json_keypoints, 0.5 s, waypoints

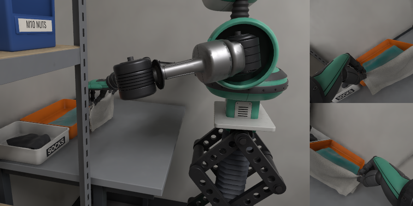R 571 -206 150, 37 13 -92, 93 3 38, 0, tips 14 38 125, 20 52 126, 3 50 126, -13 47 122, -28 49 109. L 569 8 154, 37 -12 -92, -93 2 -37, 0, tips 16 -37 125, 22 -51 126, 5 -48 126, -12 -47 122, -28 -49 110. Base. Camera 106 942 470, 20 -94 -29, -97 -22 5
{"right": {"points": [526.5, -221.9, 260.0, 561.4, -206.6, 145.8, 579.9, -205.9, 153.3], "thumb": [14.1, 38.1, 125.2], "index": [20.1, 52.4, 126.2], "middle": [3.4, 50.0, 125.6], "ring": [-12.7, 47.2, 121.6], "little": [-27.9, 49.0, 109.4]}, "left": {"points": [525.3, 22.5, 264.4, 560.1, 7.7, 150.1, 578.7, 7.3, 157.5], "thumb": [16.4, -36.6, 125.1], "index": [21.7, -50.8, 125.8], "middle": [5.4, -48.5, 125.7], "ring": [-12.3, -46.6, 121.9], "little": [-27.7, -49.4, 109.6]}, "base": [0.0, 0.0, 0.000]}

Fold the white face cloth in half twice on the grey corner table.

{"right": {"points": [493.3, -221.3, 275.6, 519.3, -206.3, 158.9, 538.3, -205.6, 165.0], "thumb": [17.0, 60.0, 117.1], "index": [20.1, 37.8, 121.1], "middle": [4.0, 44.5, 123.3], "ring": [-12.7, 47.1, 121.6], "little": [-27.8, 49.6, 109.4]}, "left": {"points": [492.0, 21.8, 278.9, 517.4, 6.6, 162.2, 536.5, 6.2, 168.1], "thumb": [20.7, -76.1, 104.3], "index": [18.4, -27.6, 114.7], "middle": [4.6, -38.2, 119.6]}}
